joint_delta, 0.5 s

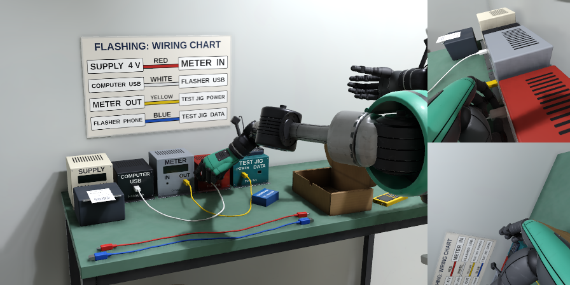R joints 117 47 -86 138 -153 74 17, 503 5 377, 61 79 11, 75 -53 -39, 96, tips 15 -12 123, 21 106 124, 4 106 125, -13 107 122, -28 104 102. L joints 100 25 -108 49 -127 76 -42, 746 344 36, 45 6 -89, 6 -100 -4, 7, tips 14 -33 106, 17 -64 110, 7 -45 63, -10 -42 56, -22 -41 51. Torso joints 174. Base. Camera -613 847 527, 90 -35 -25, -36 -93 0

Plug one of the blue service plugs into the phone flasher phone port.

R500500500500500500500500 L557617492715475509504502t502502500i500498498m500502507r500501506l500502505 B500500500
